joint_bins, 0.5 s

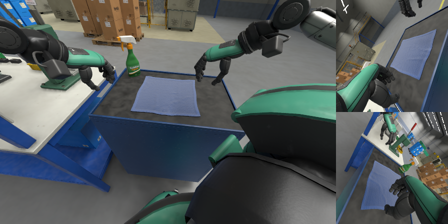R joints 90 132 -62 137 116 -64 -21, 283 -402 180, 12 -11 -99, 90 43 6, 36, tips 15 22 124, 21 73 125, 4 72 125, -12 73 122, -27 75 109. L joints 95 24 -77 97 82 -56 -5, 496 -106 161, 27 -11 -96, -24 96 -17, 35, tips 14 -22 124, 21 -72 125, 4 -72 125, -12 -73 122, -27 -75 109. Torso joints 289. Camera 98 -53 385, 51 -47 -72, -63 -77 5

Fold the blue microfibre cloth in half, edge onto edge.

132 136 93 134 122 147 87 95 128 128 128 128 128 128 128 128 128 128 128 128 128 128 128 105 111 135 103 164 130 24 93 128 128 128 128 128 128 128 128 128 128 128 128 128 128 128 128
